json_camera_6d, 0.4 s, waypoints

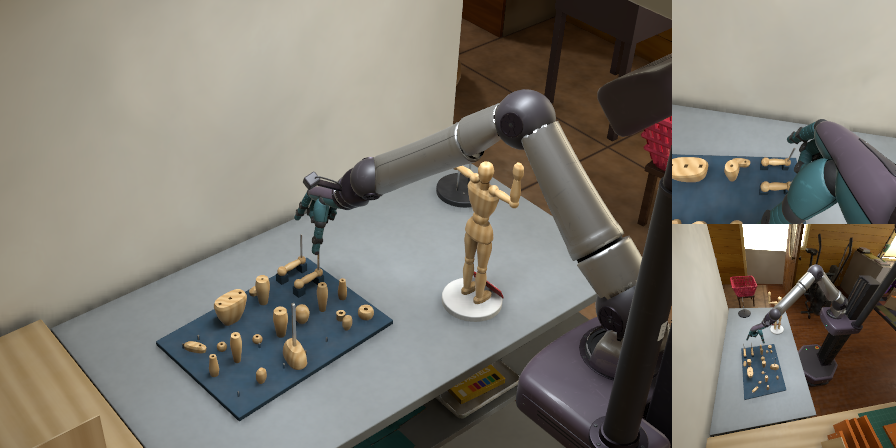R -59 16 2139, -35 81 47, -33 -58 75, 72, tips 15 -12 123, 15 106 124, 6 44 75, -10 40 69, -21 39 61. Base. Camera 1517, 0 -79 -61
{"arm": {"position": [-0.059, 0.016, 2.139], "rotation": [-0.875, -0.109, -0.471, -0.331, -0.576, 0.748], "gripper": 0.072, "thumb": [0.015, -0.012, 0.123], "index": [0.015, 0.106, 0.124], "middle": [0.006, 0.044, 0.075], "ring": [-0.010, 0.040, 0.069], "little": [-0.021, 0.039, 0.061]}, "base": [0.000, 0.000, 0.000]}

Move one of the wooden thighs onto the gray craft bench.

{"arm": {"position": [-0.060, 0.017, 2.139], "rotation": [-0.875, -0.109, -0.471, -0.331, -0.576, 0.748], "gripper": 0.072, "thumb": [0.015, -0.012, 0.123], "index": [0.015, 0.106, 0.124], "middle": [0.006, 0.043, 0.075], "ring": [-0.010, 0.041, 0.066], "little": [-0.021, 0.039, 0.060]}, "base": [0.034, 0.048, 0.000]}
